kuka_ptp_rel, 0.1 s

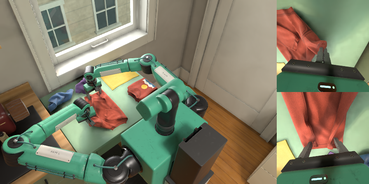R joints 92 10 -104 64 98 -78 54, 704 -19 777, 0 0 -100, 1 100 0, 78. L joints 102 42 -110 118 -96 65 -116, 527 134 803, 17 -14 -98, 25 96 -10, 3. Torso joints 489. Base. Camera -249 412 1912, 51 -44 -74, -65 -76 1

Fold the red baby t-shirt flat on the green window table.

R: GRIP(78.4)
L: PTP_REL {A1 -0.25, A2 0.95, A3 -0.12, A4 0.14, A5 0.23, A6 -0.31, A7 -1.97}
L: GRIP(0.0)
